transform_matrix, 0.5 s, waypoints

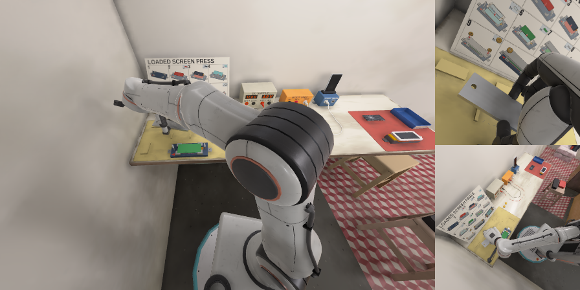R 483 486 94, 1 0 -100, 100 0 1, 26, tips 23 35 155, 23 99 157, 9 64 89, -14 60 80, -31 59 72. Base. Camera 16 173 588, 62 11 -78, 18 -98 0
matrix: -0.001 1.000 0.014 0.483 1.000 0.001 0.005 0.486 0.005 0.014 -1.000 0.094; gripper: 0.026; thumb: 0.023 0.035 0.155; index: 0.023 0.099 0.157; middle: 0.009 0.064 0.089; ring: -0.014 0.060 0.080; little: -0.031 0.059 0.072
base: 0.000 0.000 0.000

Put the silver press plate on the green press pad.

matrix: -0.175 0.984 0.010 0.425 0.984 0.175 0.008 0.399 0.006 0.011 -1.000 0.100; gripper: 0.011; thumb: 0.026 0.057 0.147; index: 0.027 0.077 0.147; ring: -0.014 0.062 0.079; little: -0.030 0.058 0.073
